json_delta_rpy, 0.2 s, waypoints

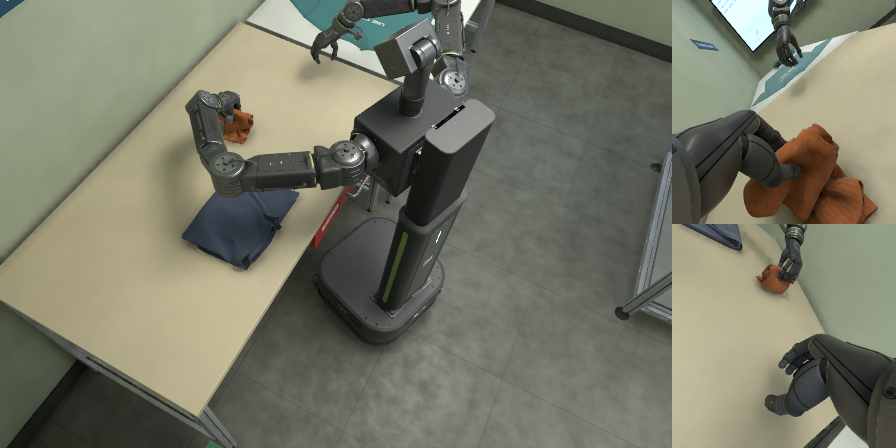R 535 -152 916, 0 1 -100, 44 90 0, 38, tips 13 14 104, 18 65 105, 3 64 105, -10 65 102, -24 67 92. L 557 224 891, 3 -24 -97, -37 90 -23, 8, tips 13 -21 105, 18 -42 106, 2 -41 107, -11 -41 103, -23 -73 92. Base. Camera -481 847 2158, 35 -39 -86, -69 -72 5

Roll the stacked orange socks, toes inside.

{"right": {"position": {"x": 0.1, "y": 0.0, "z": 0.0}, "thumb": {"thumb_x": -0.2, "thumb_y": 0.5, "thumb_z": -0.1}, "middle": {"middle_x": 0.0, "middle_y": -0.1, "middle_z": 0.0}, "ring": {"ring_x": 0.1, "ring_y": -0.1, "ring_z": 0.0}, "little": {"little_x": 0.1, "little_y": 0.1, "little_z": 0.0}}, "left": {"position": {"x": -6.2, "y": 12.7, "z": 1.8}, "rotation": {"roll": -7.6, "pitch": -2.9, "yaw": 1.2}, "grip": 0.00, "thumb": {"thumb_x": 3.9, "thumb_y": -37.7, "thumb_z": -16.9}, "index": {"index_x": -3.0, "index_y": 21.6, "index_z": -11.2}, "middle": {"middle_x": 2.3, "middle_y": 12.2, "middle_z": -7.1}, "ring": {"ring_x": 0.5, "ring_y": 2.0, "ring_z": -0.9}, "little": {"little_x": 0.3, "little_y": 0.1, "little_z": 0.5}}, "base": {"forward": -0.1, "left": 0.0, "turn_left": 0.0}}
